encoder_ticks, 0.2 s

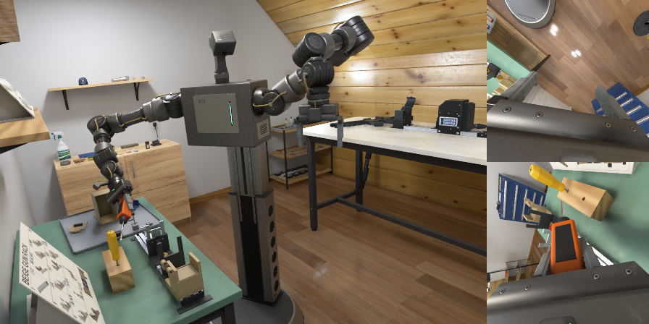R joints 71 62 -105 113 -13 -4 -59, 507 -224 1025, 40 68 -62, 25 -73 -63, 42. L joints -4 123 9 120 -75 30 128, 353 513 1282, 0 0 -100, 0 100 0, 110. Torso joints 899. Base. Camera 1353 801 1527, -84 -47 -27, -47 88 -9
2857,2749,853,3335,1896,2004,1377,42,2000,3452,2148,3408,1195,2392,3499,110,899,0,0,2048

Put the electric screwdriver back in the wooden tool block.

2911,2717,885,3327,1792,1991,1662,33,2001,3451,2147,3410,1195,2391,3500,110,899,0,0,2048
